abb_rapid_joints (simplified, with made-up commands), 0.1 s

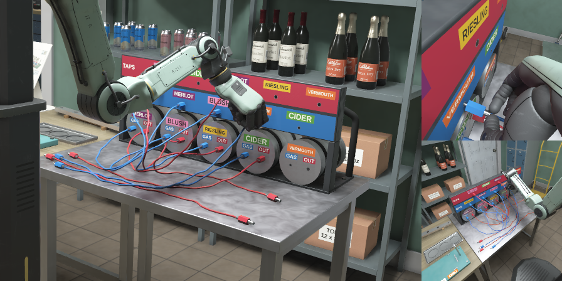R joints 10 13 101 -25 -85 87, 648 -179 158, 46 12 -88, -1 -99 -14, 0, tips 22 45 129, 25 67 131, 8 52 90, -13 48 80. Torso joints 758. Base. Camera -860 -985 558, 82 51 -25, 54 -84 7
MoveAbsJ [10.5,13.0,101.0,-25.4,-85.2,86.6], v10, fine, tool0;
g_MoveTo 0.0;
Set_thumb [22.0,44.8,129.1];
Set_index [24.6,66.9,130.8];
Set_middle [7.8,52.3,90.0];
Set_ring [-13.3,48.2,79.9];
Set_torso [758.3];
Set_base [0.0,0.0,0.0];

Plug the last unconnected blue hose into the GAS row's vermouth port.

MoveAbsJ [10.4,13.9,99.9,-25.5,-85.1,86.7], v50, fine, tool0;
g_MoveTo 0.6;
Set_thumb [22.1,48.5,129.0];
Set_index [25.1,65.4,130.2];
Set_middle [7.7,52.3,90.1];
Set_ring [-13.3,48.5,79.3];
